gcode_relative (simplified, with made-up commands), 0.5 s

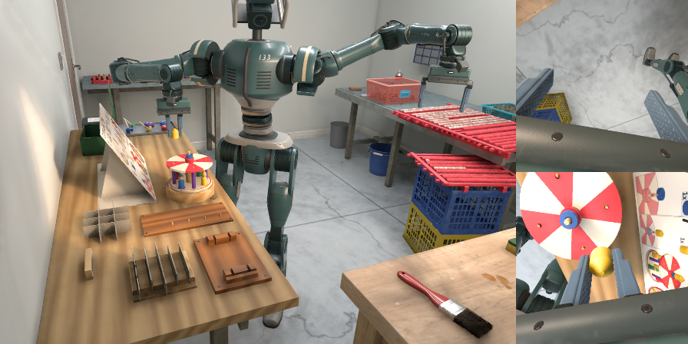R 363 -187 222, 0 -1 -100, 63 -78 0, 25. L 197 670 373, 0 0 -100, 0 -100 0, 110. Base. Camera 1482 478 642, -87 -27 -40, -31 95 3

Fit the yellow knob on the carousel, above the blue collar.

T1 G91 G1 X6.8 Y47.6 Z-29.9 A0.0 B-0.1 C8.7 S0.1
